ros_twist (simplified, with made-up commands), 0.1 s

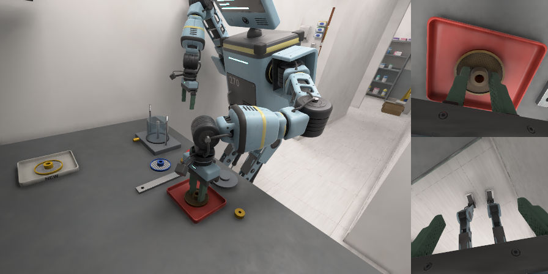R 359 -71 118, 0 0 -100, 0 -100 0, 110. L 524 467 24, 0 0 -100, 27 -96 0, 31. Base. Camera 748 882 461, -43 -78 -46, -90 42 12

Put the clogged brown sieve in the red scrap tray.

right_twist: {linear: {x: 0.000, y: 0.000, z: 0.000}, angular: {x: 0.00, y: 0.00, z: 0.00}}
right_gripper: {position: 0.110}
left_twist: {linear: {x: 0.000, y: 0.000, z: 0.000}, angular: {x: 0.00, y: 0.00, z: 0.00}}
left_gripper: {position: 0.040}
cmd_vel: {linear: {x: 0.000, y: 0.000}, angular: {z: 0.00}}
